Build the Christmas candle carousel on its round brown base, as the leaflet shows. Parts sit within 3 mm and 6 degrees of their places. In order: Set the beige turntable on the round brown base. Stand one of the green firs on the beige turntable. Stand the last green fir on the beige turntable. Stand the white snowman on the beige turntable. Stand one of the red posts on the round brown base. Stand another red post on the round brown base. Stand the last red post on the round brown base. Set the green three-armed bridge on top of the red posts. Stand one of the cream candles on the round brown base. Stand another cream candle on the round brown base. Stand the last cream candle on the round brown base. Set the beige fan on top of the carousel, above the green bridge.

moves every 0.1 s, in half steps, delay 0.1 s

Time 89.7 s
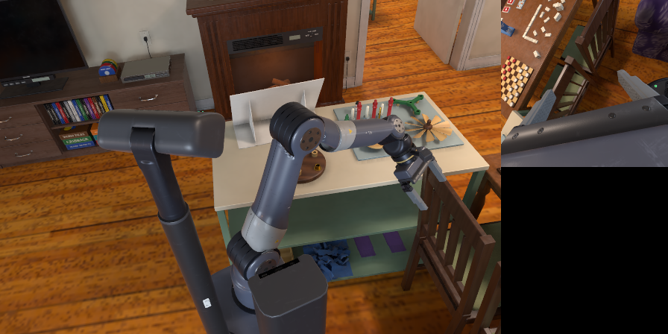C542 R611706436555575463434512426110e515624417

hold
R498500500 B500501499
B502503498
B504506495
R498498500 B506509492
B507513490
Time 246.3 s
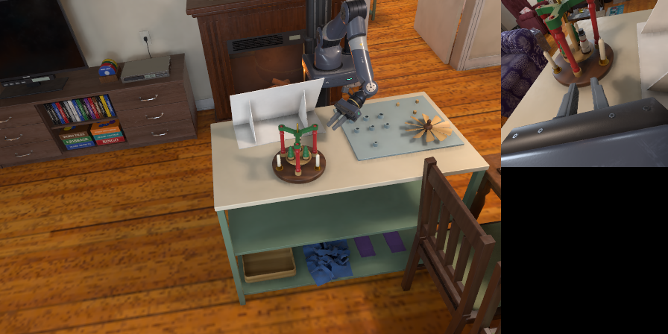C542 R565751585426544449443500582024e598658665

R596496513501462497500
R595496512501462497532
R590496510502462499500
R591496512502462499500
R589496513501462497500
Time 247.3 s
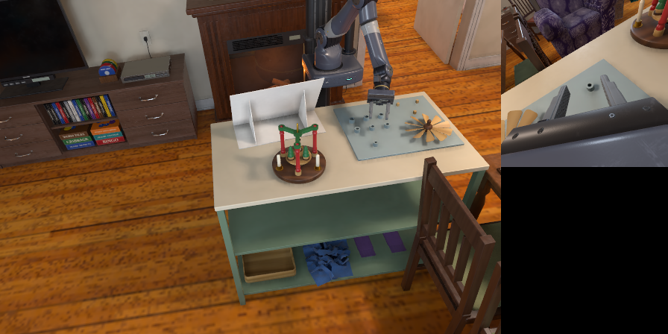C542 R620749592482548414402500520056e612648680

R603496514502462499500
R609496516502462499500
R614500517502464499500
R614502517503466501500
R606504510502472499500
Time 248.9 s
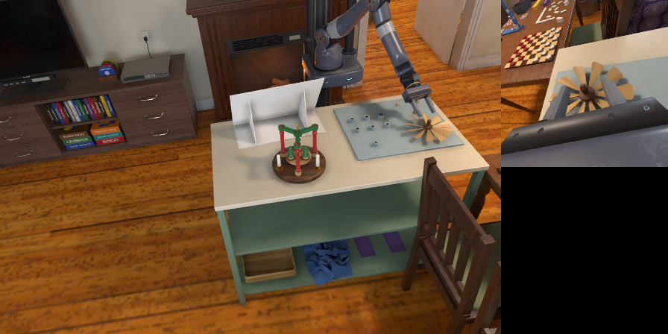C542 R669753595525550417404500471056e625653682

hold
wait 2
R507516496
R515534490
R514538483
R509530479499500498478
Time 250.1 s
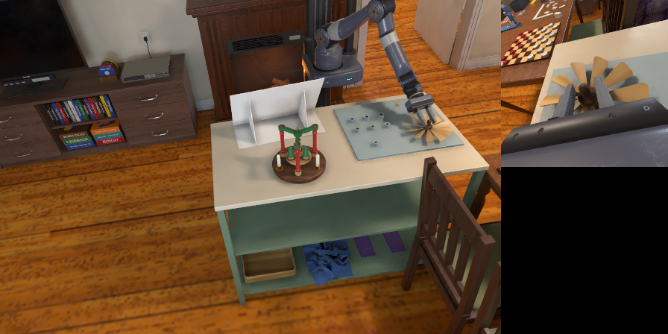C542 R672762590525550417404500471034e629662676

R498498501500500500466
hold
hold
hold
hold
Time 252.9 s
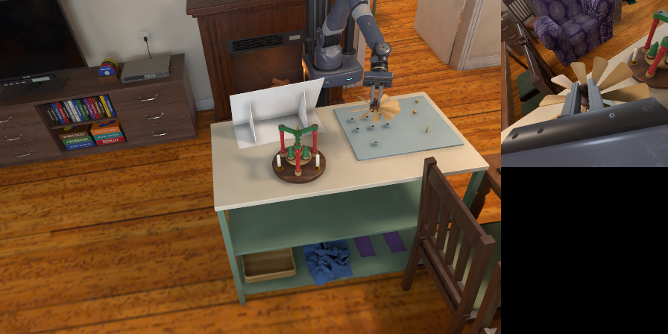C542 R599716572471551419406500534015e596638687

R393470479498528501500
R394472478500524500500
R397474479500518500500
R398474481500514500500
R397476479
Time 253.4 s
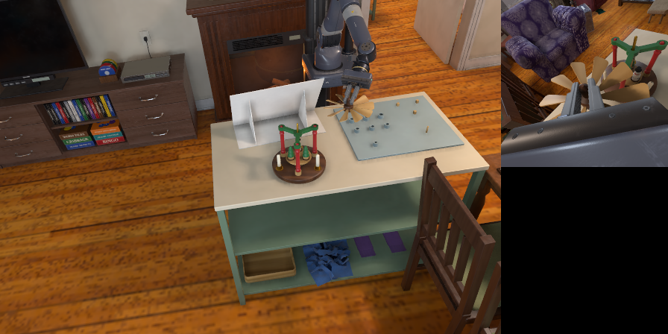C542 R570709566455550426415500552015e588639683

R401478477498504501500
R400482475
R398484476
R398488476
R399494478
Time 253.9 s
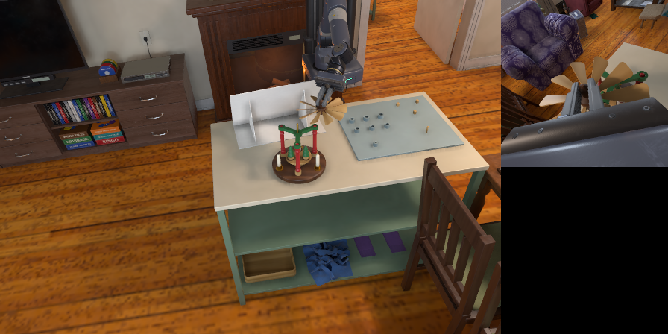C542 R545705559454550427416500554015e579641680

R406502478
R420510482
R446516489500500500500
R472518495
R491510500
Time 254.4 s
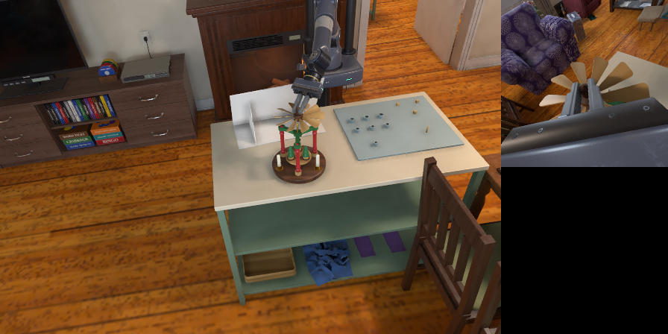C542 R525708554454550427416500553015e569647675

hold
hold
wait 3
R502498504
R504498503
hold
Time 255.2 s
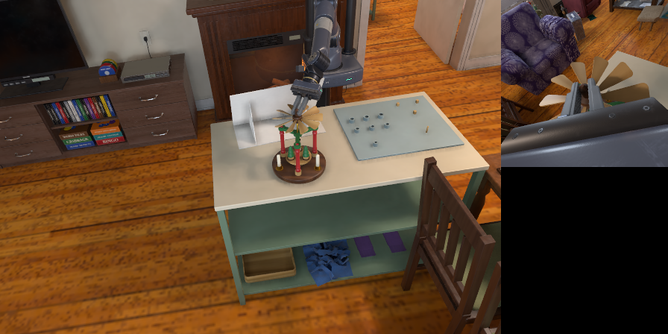C542 R524709554454550427416500554015e568648674

hold
hold
R498504505498498501500
R497510506498496501500
R496510505
R499510503
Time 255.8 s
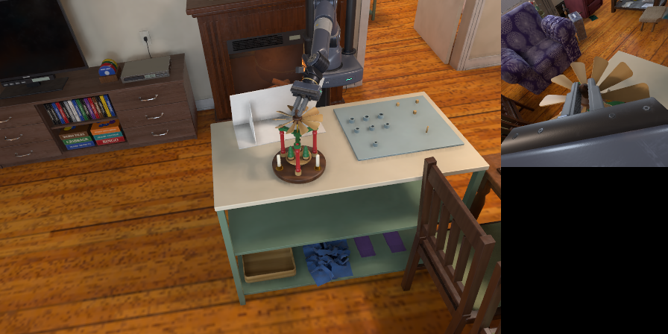C542 R524710555455550426415500552015e568648674

R501512502
R501514502
R499516503
R499520503
R499518503
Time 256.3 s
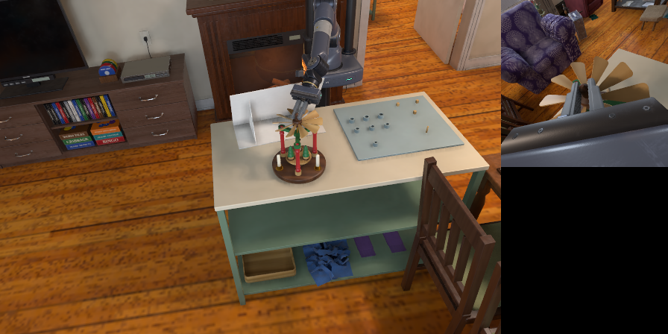C542 R524714554455550426415500552015e568649673

R501510502
hold
hold
R499500503
hold
R499500503500500500511
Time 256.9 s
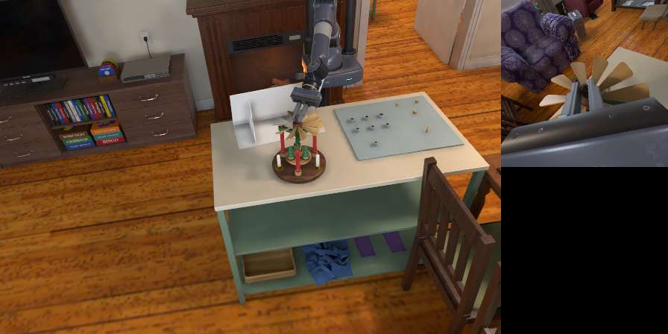C542 R524717554455549426415500552015e568650672

hold
hold
hold
R502496504
R504492507
R507484512
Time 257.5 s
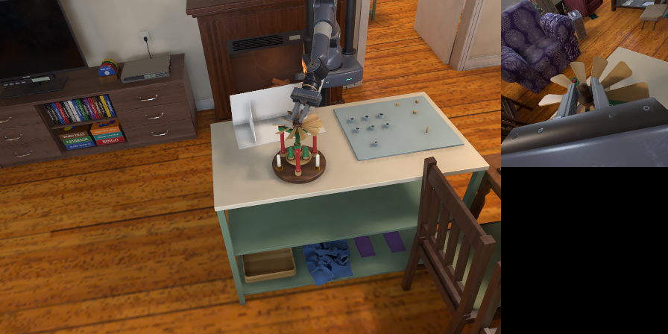C542 R524717555455550426415500552026e568650672

R512474521
R517466532
R522458545
R526454556500500500534
R530454563
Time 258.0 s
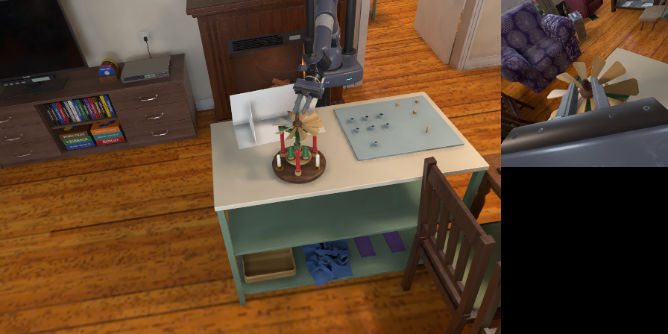C542 R529708563455549426415500552026e571640682

R531456570
R528460567
R523466558
R518476541
R512484526
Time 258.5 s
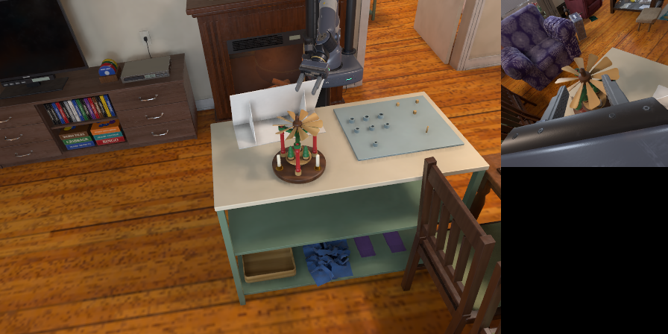C542 R536699578455549426415500552060e575631696

R505494513
hold
hold
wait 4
R500498500
hold
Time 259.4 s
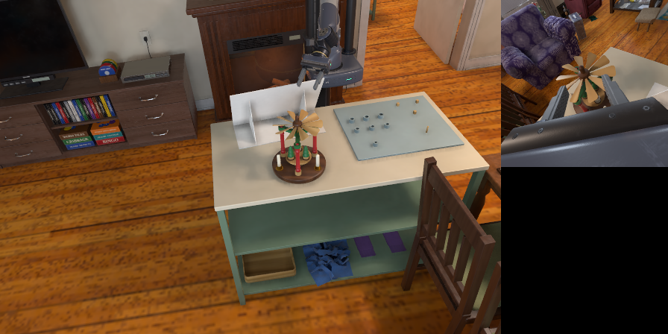C542 R537697581455549426415500552060e576630700

hold
hold
hold
hold
hold
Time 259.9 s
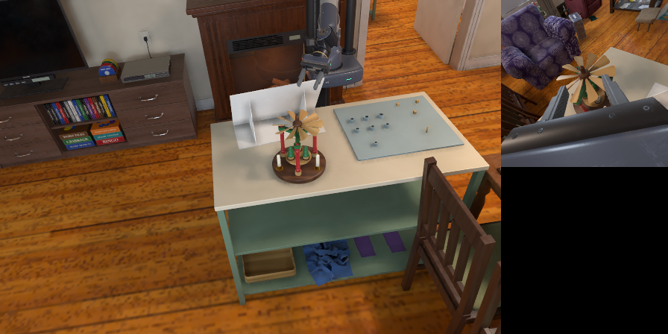C542 R537697581455549426415500552060e576630700

hold
hold
hold
hold
hold
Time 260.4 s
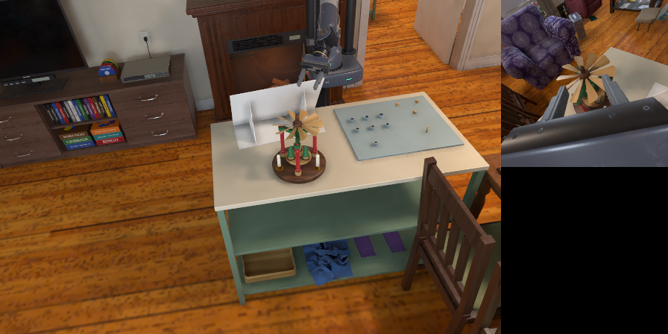C542 R537697581455549426415500552060e576630700

done
